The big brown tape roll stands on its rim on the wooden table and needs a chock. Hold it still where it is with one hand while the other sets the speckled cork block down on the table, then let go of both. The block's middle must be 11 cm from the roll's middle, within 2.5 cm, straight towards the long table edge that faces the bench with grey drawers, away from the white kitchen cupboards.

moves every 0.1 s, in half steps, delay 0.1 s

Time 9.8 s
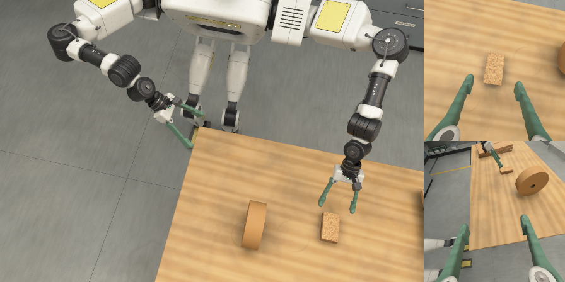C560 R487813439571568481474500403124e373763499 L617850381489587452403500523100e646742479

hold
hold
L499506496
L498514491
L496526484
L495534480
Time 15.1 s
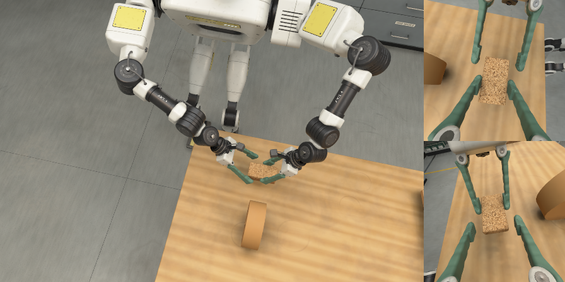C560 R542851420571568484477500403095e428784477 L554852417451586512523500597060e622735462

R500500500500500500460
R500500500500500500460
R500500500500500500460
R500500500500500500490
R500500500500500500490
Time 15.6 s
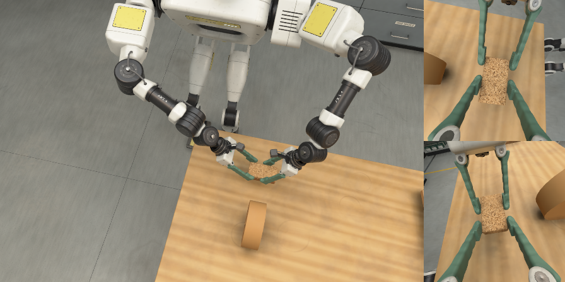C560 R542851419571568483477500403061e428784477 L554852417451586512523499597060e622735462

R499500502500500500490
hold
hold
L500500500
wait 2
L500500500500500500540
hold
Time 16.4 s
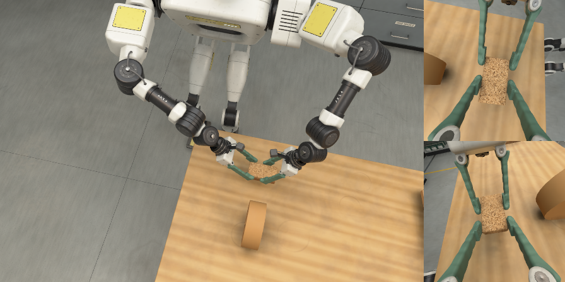C560 R542851420571568483477500403060e427784477 L554852417451586512523500597060e622735462

hold
L500500500
R501500498
hold
L502496499498500499500
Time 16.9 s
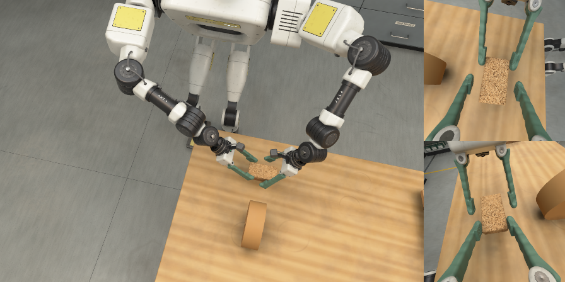C560 R542851420571568483477500403060e428784477 L554852417451586512523500597100e622735462

L507488498496502499500e509498506
L513476497495506497500e512490511
L518464494491510494500e507478514
L517458490486516490500e500470515
L512458485481522487500e495468513
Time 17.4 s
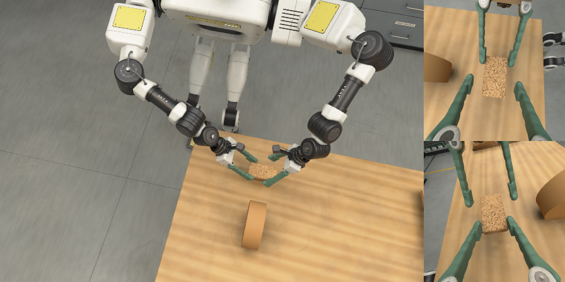C560 R542851419571568483477500403060e428784477 L557846416455589509528505596100e624732465

L503462480473528483500e488474507
L494468476470534480500e483478502
L490472475466536479500e480484497
R499502498500502500500 L486474474466536479500e485490496
R498508493500506500500 L486476474467536477500e489500493
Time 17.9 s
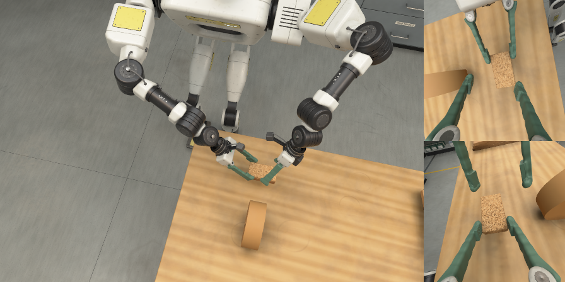C560 R542851420571568483477500403060e428784477 L557837410469595496554520581100e622726467

R497514489500510500500 L487476472467536477500e489500493
R494516484500512500500 L487478472466538479500e491498496
R493518480500514500500 L485480469464538478500e491504494
R493518480500514500500 L483486469464536478500e490506491
R493518478500512500500 L482492466466536479500e491512487
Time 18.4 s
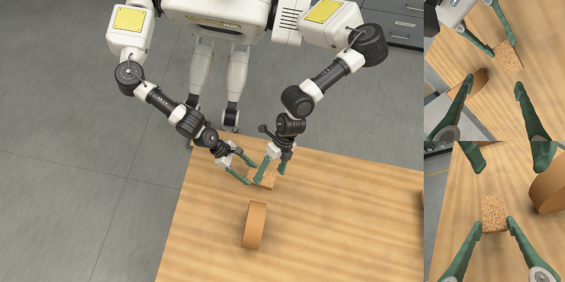C560 R541855416569568477468500405060e428787478 L553831403484595473583528548100e619726465

R492516475498512499500 L480494464466536479500e498530483
R494512476498510499500 L483498462464536478500e502534484
R492510473500510500500 L485498463464536478500e497520489
R492510473500508500500 L483496462466536481500e496512493
R494510476500506500500 L481498468468534481500e504526491
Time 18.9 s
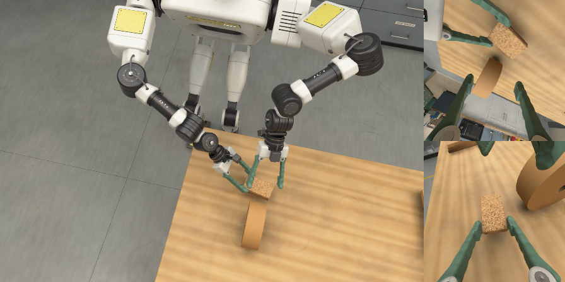C560 R539859408566568469458500409060e429790478 L548829391489583445599516503100e617732461

R493508478500506500500 L483498471472530482500e512530493
R496506483500506500500 L488498476477524486500e511522497
R499506489 L494498484484516492500
R498502493500502500500 L496498493491508496500
L499498498496504499500
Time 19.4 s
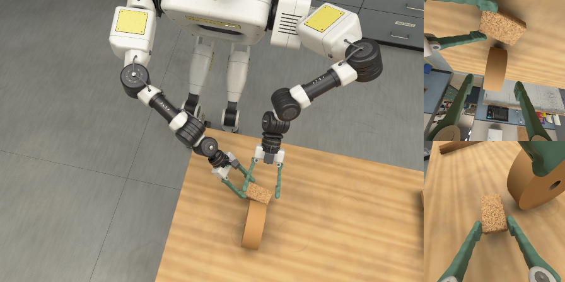C560 R538861404565568466454500411060e432791478 L544828385485572432598501479100e619737459

hold
hold
hold
L497506495
L497512489
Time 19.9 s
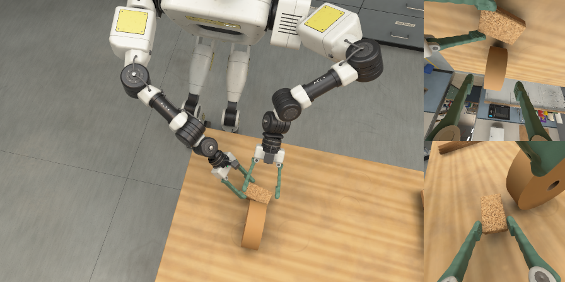C560 R537861403565568466453500412060e432791479 L544828385484570431597500478100e619737460

L495522478
L495532472
L494536467
L492536467e491536485
L492534467e498550485
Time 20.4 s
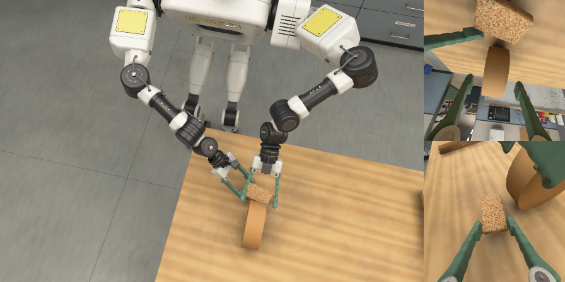C560 R537861403565568466453500412060e432791478 L542836378484571431597500478100e616742456

L495532470
L495524478
L495514486
L498506493500502500500
hold
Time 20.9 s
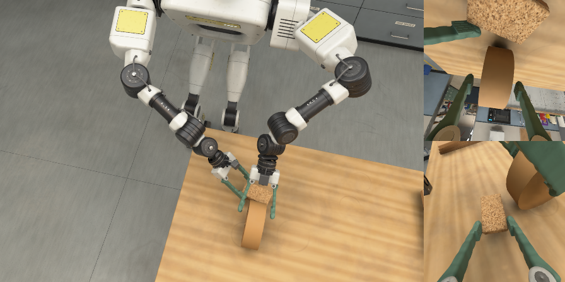C560 R537861403565568466453501412060e432791479 L541843372484571431598500478100e613750453

hold
hold
L499500502500500500460
L500500500500500500460
L500500500500500500460
L500500500500500500461
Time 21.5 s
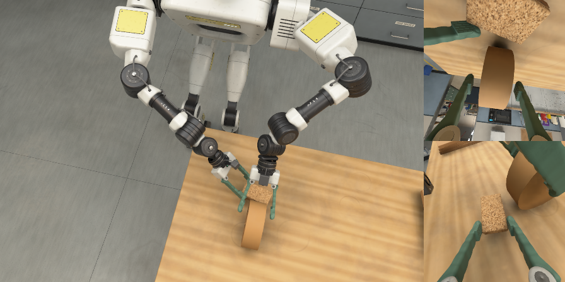C560 R537861403565568466453500412060e432791479 L541843371484571431597500477096e613750453

hold
hold
hold
hold
R501502498 L499500502500500500497
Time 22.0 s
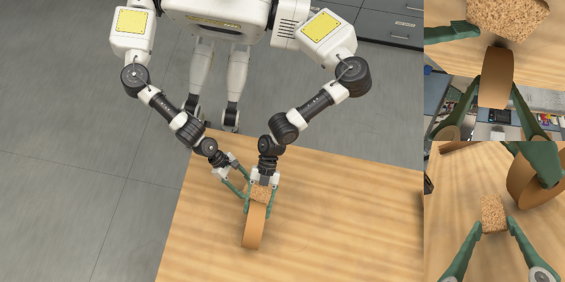C560 R537861403565568466453500412060e432791479 L541843371484571431597500477060e613750453

R500504492
R500508484
R502514476498502499500
R504516476
R503516480
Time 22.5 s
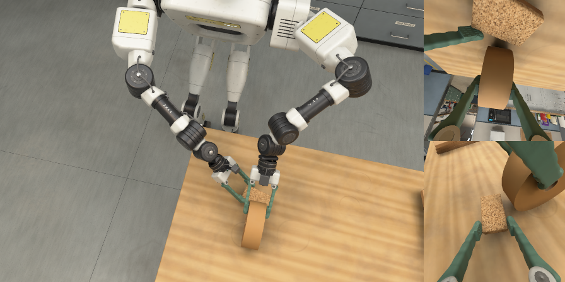C560 R538863400565568466453500412060e436791479 L541843371484571431597500477059e613750453

R501512488
R499510496
hold
R499504502
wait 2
R499504502499500502513
hold
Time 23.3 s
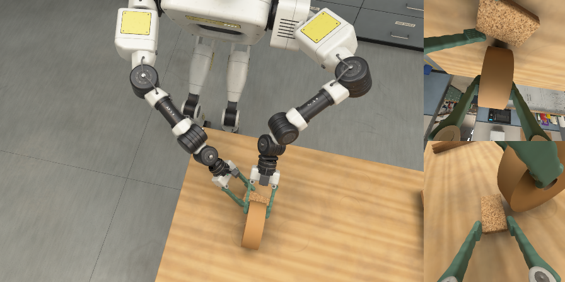C560 R538866397565568465453500412060e440793479 L541843371484571431597500477059e613750453

R499504502500500500500
hold
hold
hold
R496496501
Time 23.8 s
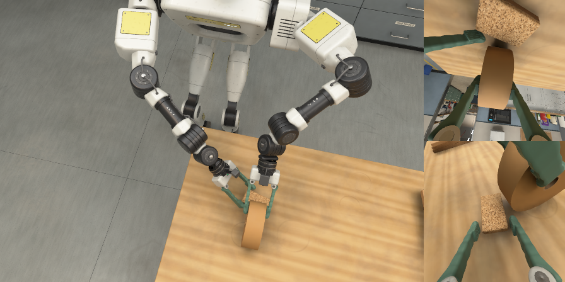C560 R538866397565568465453500412073e440793479 L541843371484571431597500477059e613750453

R490490506
R479476511
R466462518
R457448522e427468495
R452438525
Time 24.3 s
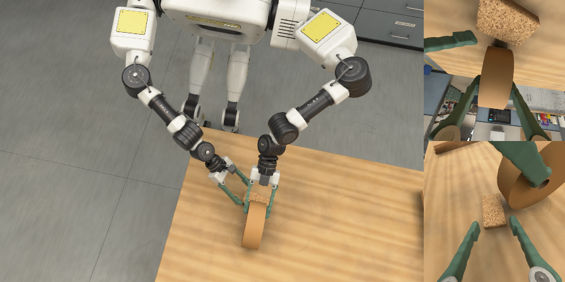C560 R533861400564568465452500412073e431791479 L541843371484571431597500477059e613750453

R450432526
R452430527
R459442522
R473460516
R485478509
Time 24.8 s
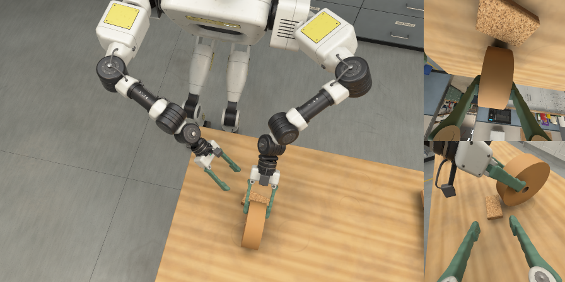C560 R520844406564568464452499412073e411782480 L541843371484571431597500477059e614750453

hold
hold
R500500500
hold
R500500500500500500533 L498500499500500500540
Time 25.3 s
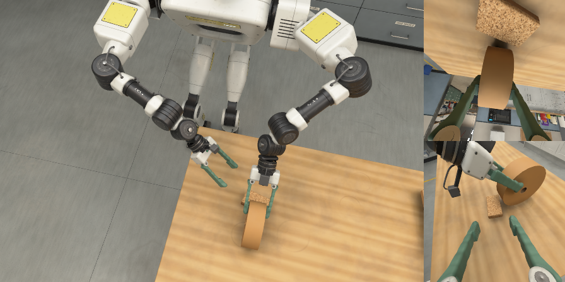C560 R518841408564568465453500412073e409781480 L541843371484571431597500477059e613750453

R500500500 L498500499500500500540
L498500499500500500540
L500500500500500500539
hold
hold
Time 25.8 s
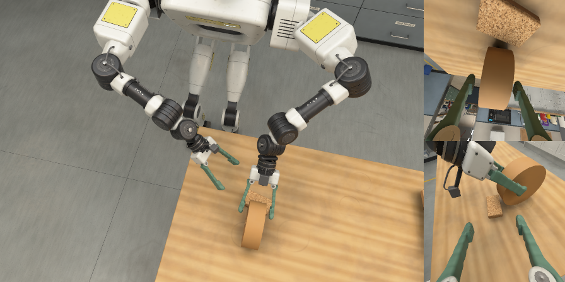C560 R518841408564568465452500412106e409780480 L541843371484571431597500477101e613750453

hold
hold
L501496502
L504490509
L505478520
L508466531
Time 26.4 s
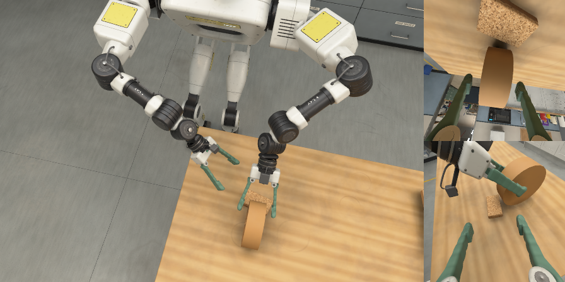C560 R518841408564568465453500412106e409780480 L541841373484571431597500477106e614749454

L511454544
L512442557
L514438559e534464529
L514442557e528470526
L513456547
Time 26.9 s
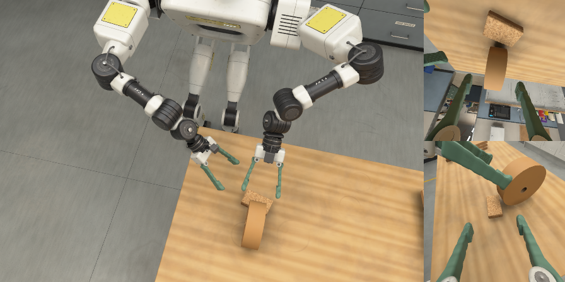C560 R518841408565568465453500412106e409781480 L545827387483570431597500477106e622741460

L507470531
L504484516
hold
hold
L500500500
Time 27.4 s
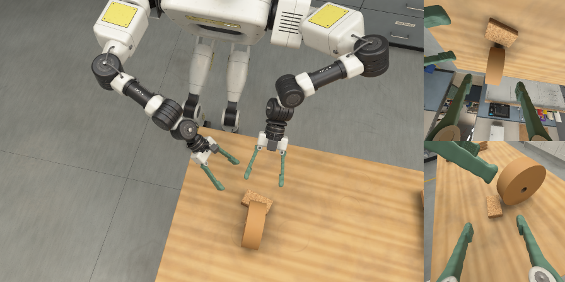C560 R518841408564568465453500412106e409780480 L546821393484570431597500477106e625736464

hold
hold
hold
hold
hold
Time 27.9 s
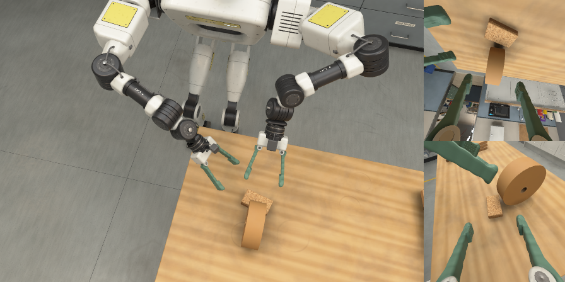C560 R518841408564568465453500412106e409780480 L546821393484571431597500477106e625736463

hold
hold
hold
hold
hold
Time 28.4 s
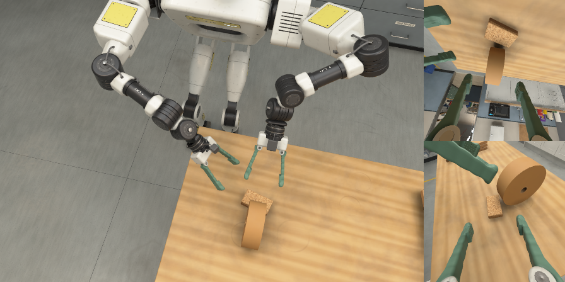C560 R518841408564568465453500412106e409780480 L546821393484571431597500477106e625736463

done
